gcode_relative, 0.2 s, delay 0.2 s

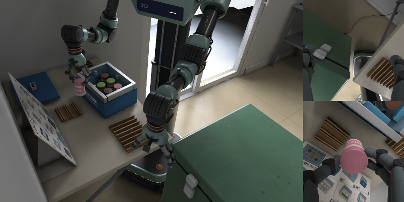R 421 -263 1066, 9 8 -99, -23 97 5, 39, tips 0 -29 145, 12 27 146, -12 28 146. L 656 238 1086, 0 0 -100, 0 -100 0, 126, tips 0 75 145, 12 -74 147, -12 -74 147. Base. Camera 1160 418 1806, -70 -28 -66, -43 90 7

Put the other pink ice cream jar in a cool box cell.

T1 G91 G1 X-45.3 Y-11.0 Z11.1 A-1.3 B1.9 C2.5 S24.2
T2 G91 G1 X0.0 Y-0.4 Z0.1
